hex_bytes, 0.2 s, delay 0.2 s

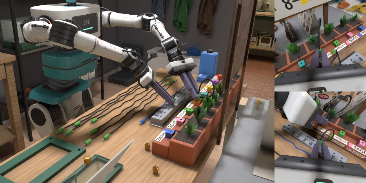R 156 491 1090, 72 70 -5, -7 -1 -100, 12. L 261 458 1077, 43 68 -59, -81 1 -58, 11. Base. Camera 1412, 1 38 92, 100 -2 0

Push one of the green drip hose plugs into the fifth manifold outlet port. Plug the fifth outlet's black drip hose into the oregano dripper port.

8298007D37FD8197FBFFF800800800800800800FF0800800800
